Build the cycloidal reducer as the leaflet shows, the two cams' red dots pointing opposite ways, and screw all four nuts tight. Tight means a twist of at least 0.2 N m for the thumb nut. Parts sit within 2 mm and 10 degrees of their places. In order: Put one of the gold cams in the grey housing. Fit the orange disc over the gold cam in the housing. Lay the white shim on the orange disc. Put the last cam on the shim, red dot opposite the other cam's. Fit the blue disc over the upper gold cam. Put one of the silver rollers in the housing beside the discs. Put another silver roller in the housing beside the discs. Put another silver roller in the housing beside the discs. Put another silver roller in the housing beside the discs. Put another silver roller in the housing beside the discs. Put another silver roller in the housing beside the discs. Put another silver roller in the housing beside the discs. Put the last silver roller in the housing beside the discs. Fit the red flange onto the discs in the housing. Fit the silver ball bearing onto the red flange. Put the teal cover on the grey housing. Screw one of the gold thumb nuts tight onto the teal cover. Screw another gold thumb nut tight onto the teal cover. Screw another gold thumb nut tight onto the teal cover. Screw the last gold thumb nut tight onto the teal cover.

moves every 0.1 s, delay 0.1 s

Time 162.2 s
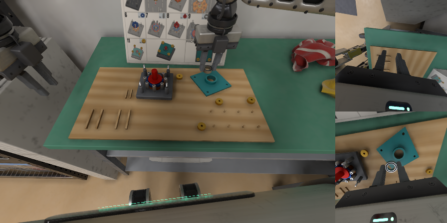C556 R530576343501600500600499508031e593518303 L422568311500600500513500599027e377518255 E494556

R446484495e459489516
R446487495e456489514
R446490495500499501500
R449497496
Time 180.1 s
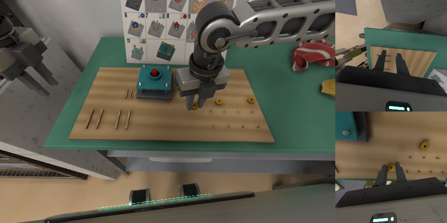C556 R520584309500600500597500525023e590518305 L422568311500600500513500599027e377518254 E494556

R478481546501484500500
R478483547501484500500
R478487546500483500500
R479495544500484500500
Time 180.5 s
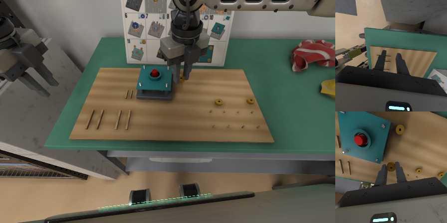C556 R510576329500600500588500547023e577516310 L422569311500600500513500599027e377518254 E494556

R481503539501486501500
R487509529501490500500
R492511518501494500500
R496508508501497500500
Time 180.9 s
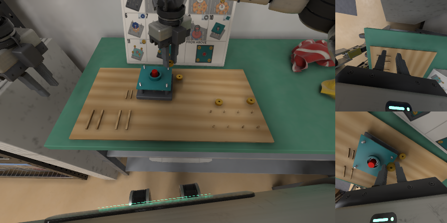C556 R501574346500600499576501565023e564518313 L422569311500600500513500599027e377518254 E494556

R499504502
hold
hold
hold
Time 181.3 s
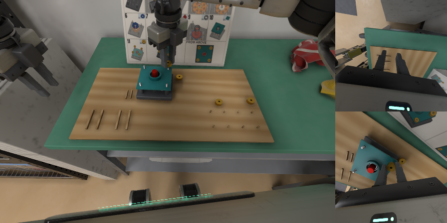C556 R500577349500600500573500568023e562519313 L422569311500600500513500599027e377518254 E494556

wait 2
R500500501
R501501502500501500500
R501503501
R500506500
R500506500
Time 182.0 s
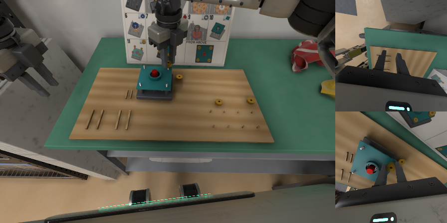C556 R500577350500600500574500567023e562520313 L422569311500600500513500599027e377518254 E494556

R500505500
R500505500
R500505500
hold
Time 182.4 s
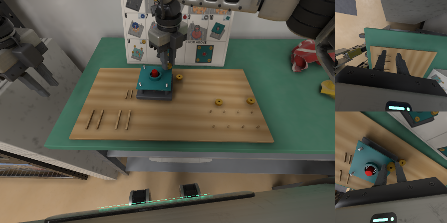C556 R500579350500600500574500567023e562521313 L422569311500600500513500599027e377518254 E494556

hold
R500501500500523500500
R501501500500545500500
R501501500500555500500e500496500
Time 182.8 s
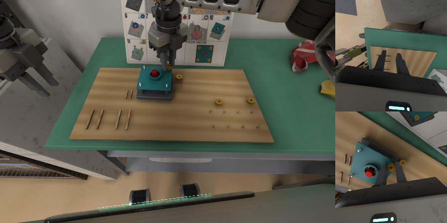C556 R500580350500600500576500565023e562521313 L422569311500600500513500599027e377518255 E494556

R501501500500556500500
R500501500500556500500
R500501500500555500500
R500501500500555500500
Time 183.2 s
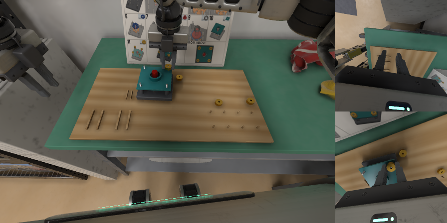C556 R500581350500600500598500480023e562520313 L422569311500600500513500599027e377519255 E494556

R500501500500556500500
R500501500500556500500e500495499
R500501500500555500500
R500501500500555500500
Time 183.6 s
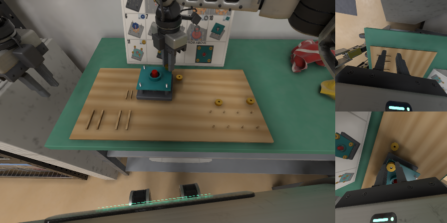C556 R500581350500600500561500421023e562519313 L422569311500600500513500599027e377519255 E494556

R500501500500556500500
R500501500500556500500
R500501500500556500500e499494499
R500501500500555500500
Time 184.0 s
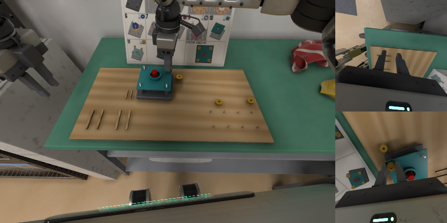C556 R500580349500600500474500403023e562517313 L422569311500600500513500599027e377518255 E494556

R500501500500555500500
R500501500500556500500
R500501500500556500500
R500501501500556500500
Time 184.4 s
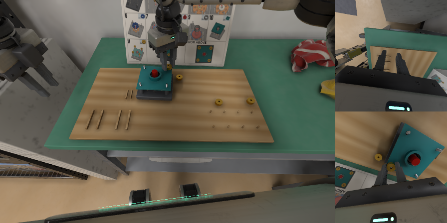C556 R500580349500600500418500443023e561515313 L422569311500600500513500599027e377518255 E494556

R500501501500555500500
R500501501500555500500e498494499
R500501501500556500500
R500501501500556500500
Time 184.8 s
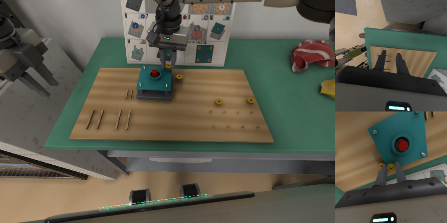C556 R500580349500600500402500521023e561513312 L422569311500600500513500599027e377518255 E494556

R500501501500556500500
R500501501500555500500
R500501501500555500500
R501501500500556500500e497490498
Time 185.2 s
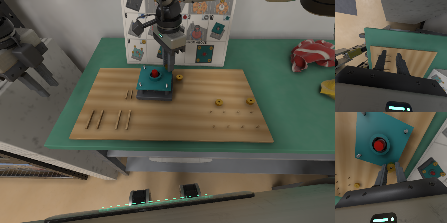C556 R500580349500600500449500586023e560511312 L422569311500600500513500599027e377518255 E494556

R501501500500552500500
R501501500500533499500
hold
R500500500500502500500
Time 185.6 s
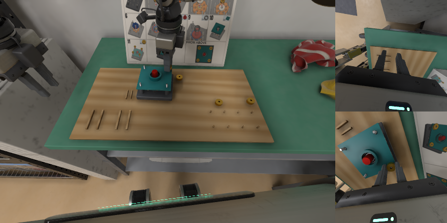C556 R500581350500600500525500597023e559508311 L422569311500600500513500599027e377518255 E494556

hold
hold
hold
R500501500500500500514
R500501500500500500508
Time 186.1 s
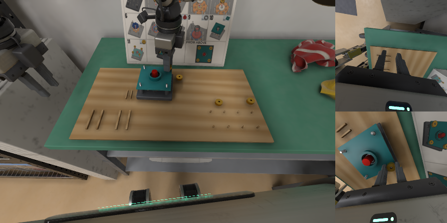C556 R500581349500600500527500596023e559508311 L422569311500600500513500599027e377518254 E494556

hold
hold
R500499500500491500500
R500500500500470500500
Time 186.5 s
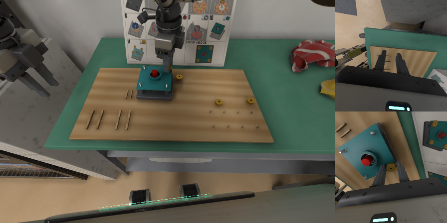C556 R500581349500600500527500596031e559508311 L422569311500600500513500599027e377518254 E494556

R500500500500452500500
R500501500500444500500
R500500500500443500500
R501501500500443500500
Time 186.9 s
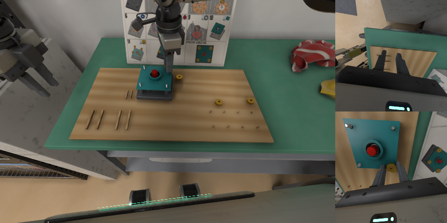C556 R500581349499600500468500595031e560510312 L422569311500600500513500599027e377518254 E494556

R500501501500443500500
R500500501500443500500
R500500500500443500500
R500500500501443500500
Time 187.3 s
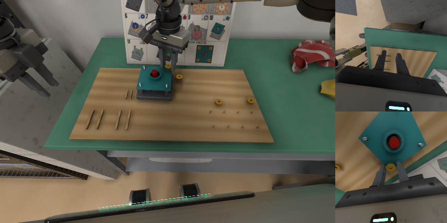C556 R500581350500600499413500549031e560513312 L422569311500600500513500599027e377518254 E494556

R500500500501443500500
R500500500500443500500
R500500500500443500500e499502501
R500500500500443500500
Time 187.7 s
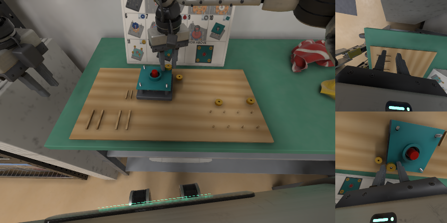C556 R500581350500600500409500458031e561516313 L422569311500600500513500599027e377518254 E494556

R500500499500443500500
R500500500500443500500
R500500500500443500500
R500500500500443500500
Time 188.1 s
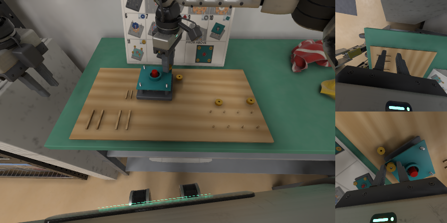C556 R500581349500600500471500404031e561517313 L422569311500600500513500599027e377518254 E494556

R500500500500443500500
R500500500500443500500
R500501500500443500500
R500500500500443500500
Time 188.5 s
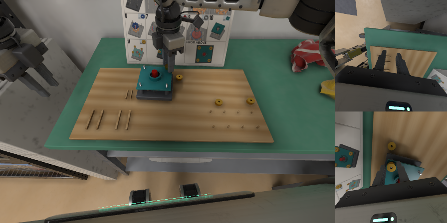C556 R500581349500600500552500414031e562519313 L422569311500600500513500599027e377518254 E494556

R500500500500443500500e500500500
R500500500500443500500
R500500500500443500500
R500500500500443500500
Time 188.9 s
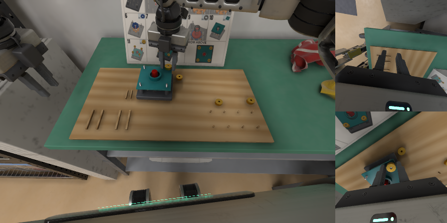C556 R500581349500600500596500471031e562520313 L422569311500600500513500599027e377518254 E494556

R500500500500452500500
R500500500500473500500
R500500500500492500469
hold
